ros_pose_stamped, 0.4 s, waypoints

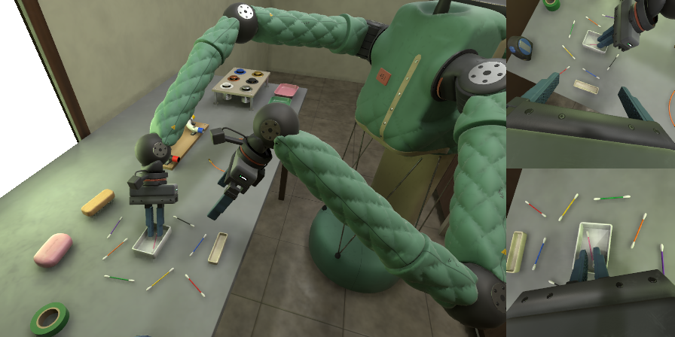R 991 184 25, 18 59 -79, 96 -29 0, 12. L 834 257 169, 55 -11 -83, -42 -90 -15, 110. Camera 930 700 619, -29 -72 -63, -94 35 2
right_pose: {position: {x: 0.9908, y: 0.1840, z: 0.0246}, orientation: {x: -0.760, y: -0.562, z: -0.262, w: 0.194}}
right_gripper: {position: 0.0121}
left_pose: {position: {x: 0.8338, y: 0.2571, z: 0.1691}, orientation: {x: -0.929, y: 0.227, z: -0.292, w: 0.012}}
left_gripper: {position: 0.1100}

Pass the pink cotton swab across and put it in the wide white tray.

right_pose: {position: {x: 0.9834, y: 0.1759, z: 0.0810}, orientation: {x: -0.760, y: -0.563, z: -0.263, w: 0.192}}
right_gripper: {position: 0.0521}
left_pose: {position: {x: 0.8336, y: 0.2570, z: 0.1694}, orientation: {x: -0.929, y: 0.227, z: -0.293, w: 0.011}}
